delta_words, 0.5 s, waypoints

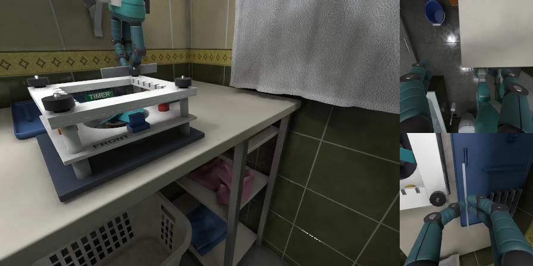R -158 38 446, -16 97 19, -68 -24 69, 0, tips 0 -9 145, 12 8 146, -12 8 146. L -394 -10 -41, 0 100 0, 76 0 65, 126, tips 0 75 145, 12 -74 147, -12 -74 147. Base. Head -40 26. Camera 894, 0 44 90, 100 0 0

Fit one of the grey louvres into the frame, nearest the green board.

R left 15 up 33 near 73 tipnear 6 tipright 6t500511495i500493497m500493497 L right 0 B500500500
